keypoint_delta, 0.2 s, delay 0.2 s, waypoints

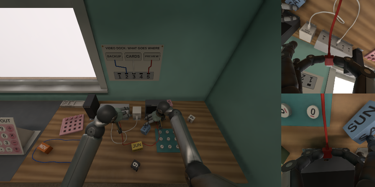R 114 747 467, -10 97 21, -99 -7 -13, 15, tips 0 -19 129, 23 89 139, 0 14 131, -23 77 145. L -141 579 393, -1 85 52, -92 20 -33, 16, tips 0 20 129, 23 -77 145, 0 -14 131, -23 -77 146. Base. Head 0 44. Camera 1554, 0 70 72, 100 0 0

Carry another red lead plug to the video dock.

R496519515493499500521503504t500517489i500501500m500475484r500500500 L500500501514498505486504495t500492496i500500500m500511495 B500500500 E505498
